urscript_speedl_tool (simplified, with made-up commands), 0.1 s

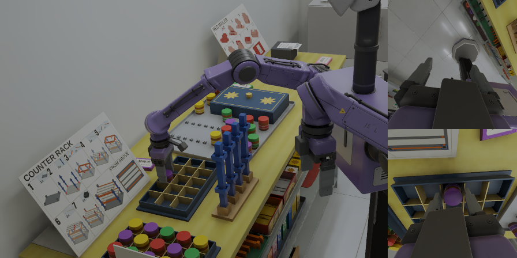R -202 981 1429, 1 100 0, 30 -1 95, 56. L 210 688 934, 0 100 0, -21 0 98, 94. Base. Camera 1035, -5 49 87, 99 11 0

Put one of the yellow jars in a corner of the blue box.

right: speedl(in_tool([0.007, 0.046, -0.149, 0.00, 0.00, 0.00]), a=5)
right: rq_move(102)
left: speedl(in_tool([0.000, 0.000, 0.000, 0.00, 0.00, 0.00]), a=5)
left: rq_move(0)
set_base([0.000, 0.000, 0.00])
